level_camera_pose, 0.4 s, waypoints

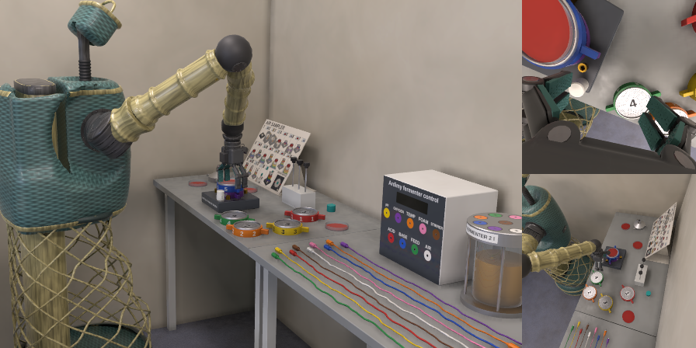R -100 657 2582, 0 100 2, 57 1 -82, 112. Base. Camera 780, 0 23 97, 100 -2 0
R475664896500600502557501418112 B500500500

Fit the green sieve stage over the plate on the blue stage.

R478681873500600500545500411112
